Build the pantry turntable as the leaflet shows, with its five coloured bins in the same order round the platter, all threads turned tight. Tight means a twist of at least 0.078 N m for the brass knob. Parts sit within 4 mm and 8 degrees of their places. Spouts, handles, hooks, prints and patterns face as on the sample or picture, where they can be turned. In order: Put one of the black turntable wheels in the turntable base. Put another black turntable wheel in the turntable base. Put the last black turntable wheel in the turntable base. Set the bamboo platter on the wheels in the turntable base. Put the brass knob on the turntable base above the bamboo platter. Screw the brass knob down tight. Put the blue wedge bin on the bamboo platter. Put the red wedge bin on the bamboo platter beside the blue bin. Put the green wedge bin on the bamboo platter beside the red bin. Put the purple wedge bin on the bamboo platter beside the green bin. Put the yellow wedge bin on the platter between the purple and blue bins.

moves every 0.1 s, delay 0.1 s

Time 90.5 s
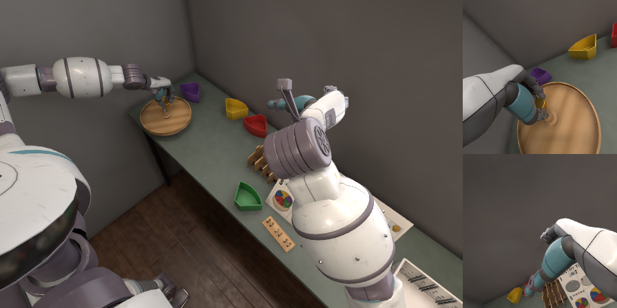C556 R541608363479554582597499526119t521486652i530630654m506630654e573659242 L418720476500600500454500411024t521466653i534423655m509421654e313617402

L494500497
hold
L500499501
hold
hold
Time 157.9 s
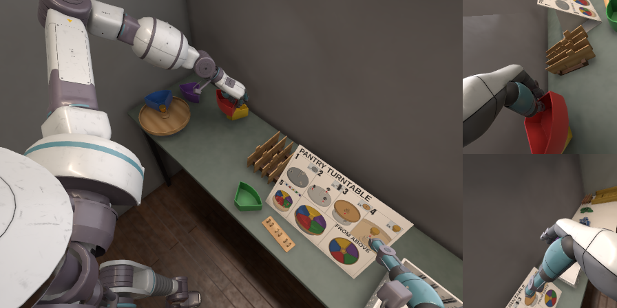C556 R575609270534554577592499461119t521486652i530630654m506630654e526659154 L498706462511594533406500533000t521450653i533433655m509431654e381589429

L458491501500507501500e457506484
L454491502500507501500e452511481
L448494501499507501500e451514478
L445495501499508500500e452515475
L445496502500508500500
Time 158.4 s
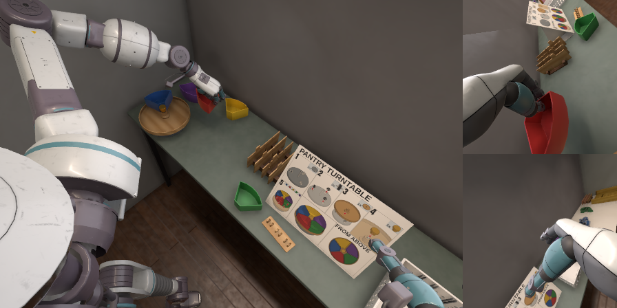C556 R575609269534554577592499461119t521486652i530630654m506630654e526659154 L473702462516594531411500546000t521450653i533433655m509431654e355595418

L446497502500508501500
L446498502499508501500
L446499503499508501500e468512475
L445501504500508501500e473508476
L445502503500508502500
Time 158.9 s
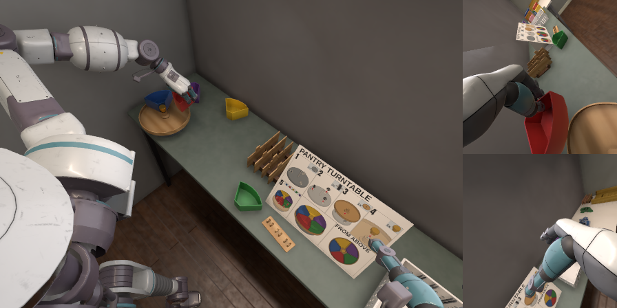C556 R575609269534554577592499461119t521486652i530630654m506630654e526659154 L444701463521594528419501559000t521450653i533433655m509431654e335603403

L444503503500508502500
L445504503500508501500
L445506503500507501500e484507481
L446509503500507502500e488505485
L448512503500508502500e490507488
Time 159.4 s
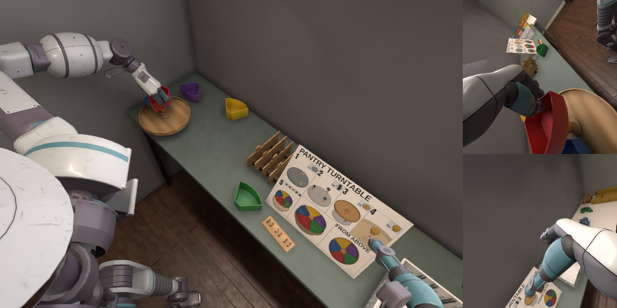C556 R575609269534554577592499461119t521486652i530630654m506630654e526659154 L415704463525594525429500570000t521450653i533433655m509431654e324609391

L457513503500507502500e495501494
L468512503500505502500e499496498
L482507502e501497500
Le501498501
L499500500500500501500
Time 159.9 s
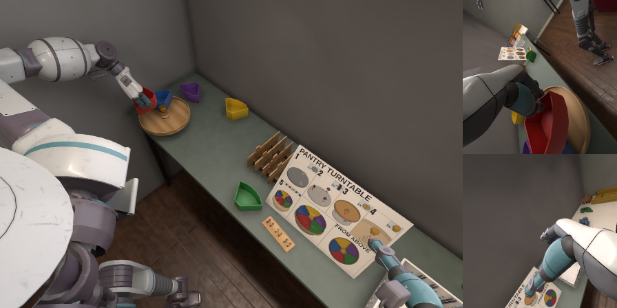C556 R575609270534554577592499461119t521486652i530630654m506630654e526659154 L401709464526594522435500576000t521450653i533433655m509431654e322611389

hold
hold
hold
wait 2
L499502501498496500500
L497505502496493500500
